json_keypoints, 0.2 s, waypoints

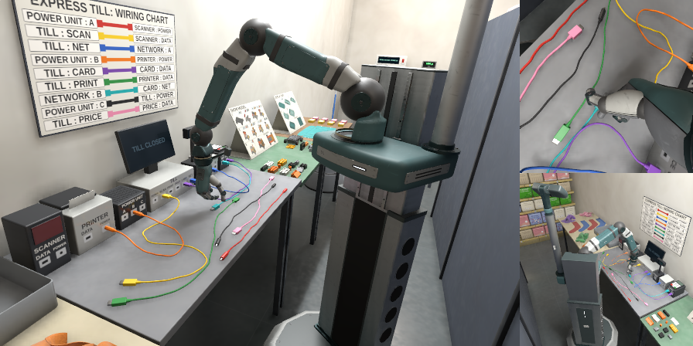R 316 -379 840, -57 -23 -79, 69 40 -61, 0, tips 64 59 105, 21 46 120, 5 37 70. Base. Camera 757 590 1343, -51 -78 -36, -85 53 5
{"arm": {"points": [384.3, -351.0, 934.3, 309.0, -382.5, 845.7, 322.7, -374.6, 833.5], "thumb": [63.8, 58.6, 104.6], "index": [20.7, 45.6, 120.0], "middle": [5.4, 36.6, 70.4]}, "base": [0.0, 0.0, 0.000]}

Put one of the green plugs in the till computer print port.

{"arm": {"points": [355.2, -342.4, 946.2, 285.2, -382.4, 856.7, 298.5, -373.7, 844.6], "thumb": [63.8, 58.7, 104.6], "index": [20.7, 45.4, 119.9], "middle": [5.2, 36.7, 70.3]}, "base": [0.2, 0.0, 0.000]}
